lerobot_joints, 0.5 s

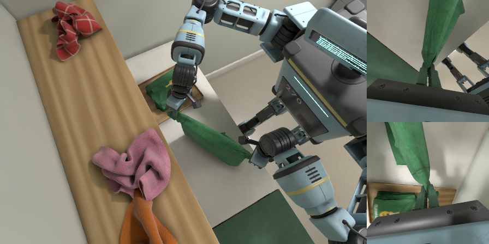R joints 122 50 -100 103 -91 70 -66, 547 -230 250, 25 15 -95, 83 48 30, 6. L joints 119 28 -93 123 -86 88 34, 367 79 248, 4 2 -100, -87 -49 -5, 5. Torso joints 450. Base. Camera 679 77 1044, -17 -30 -94, -88 47 0
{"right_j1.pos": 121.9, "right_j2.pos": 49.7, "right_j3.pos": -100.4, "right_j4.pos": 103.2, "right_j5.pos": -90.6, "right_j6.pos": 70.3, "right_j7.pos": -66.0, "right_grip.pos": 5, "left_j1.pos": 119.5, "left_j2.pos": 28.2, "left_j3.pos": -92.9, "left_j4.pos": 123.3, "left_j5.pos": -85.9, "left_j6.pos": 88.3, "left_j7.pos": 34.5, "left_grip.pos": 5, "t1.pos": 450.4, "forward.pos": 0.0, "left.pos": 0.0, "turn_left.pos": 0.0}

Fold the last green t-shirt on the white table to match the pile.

{"right_j1.pos": 113.7, "right_j2.pos": 44.6, "right_j3.pos": -102.5, "right_j4.pos": 96.0, "right_j5.pos": -100.6, "right_j6.pos": 53.9, "right_j7.pos": -64.3, "right_grip.pos": 3, "left_j1.pos": 115.2, "left_j2.pos": 30.3, "left_j3.pos": -100.7, "left_j4.pos": 119.6, "left_j5.pos": -101.1, "left_j6.pos": 85.6, "left_j7.pos": 30.0, "left_grip.pos": 3, "t1.pos": 450.9, "forward.pos": 0.0, "left.pos": -0.1, "turn_left.pos": 0.0}
